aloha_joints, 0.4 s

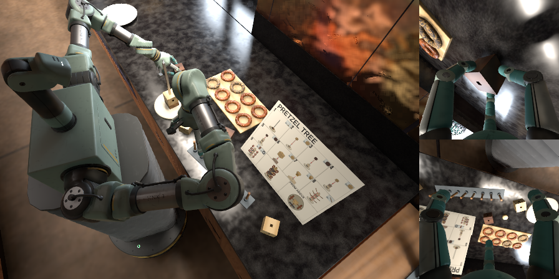R joints 106 21 -77 113 -113 125 142, 381 -44 1193, 0 0 -100, 0 100 0, 142, tips 0 -82 147, 71 41 147, -71 41 147. L joints -4 100 -31 115 -143 32 -127, 422 529 954, 57 6 -82, -81 -8 -57, 52, tips 0 28 146, 34 -16 149, -33 -15 149. Torso joints 443. Base. Camera 299 -463 1888, 16 47 -87, 95 -30 1
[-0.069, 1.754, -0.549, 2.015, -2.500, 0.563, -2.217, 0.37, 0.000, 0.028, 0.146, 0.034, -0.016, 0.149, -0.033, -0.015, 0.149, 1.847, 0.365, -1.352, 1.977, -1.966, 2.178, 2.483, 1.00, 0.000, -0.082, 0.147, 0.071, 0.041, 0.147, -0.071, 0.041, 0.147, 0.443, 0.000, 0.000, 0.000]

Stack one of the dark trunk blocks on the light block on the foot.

[0.050, 2.014, -0.853, 1.986, -2.322, 0.177, -2.115, 0.26, 0.000, 0.028, 0.146, 0.020, -0.012, 0.147, -0.020, -0.012, 0.147, 1.847, 0.365, -1.351, 1.978, -1.966, 2.178, 2.484, 1.00, 0.000, -0.082, 0.147, 0.071, 0.041, 0.147, -0.071, 0.041, 0.147, 0.443, 0.000, 0.000, 0.000]
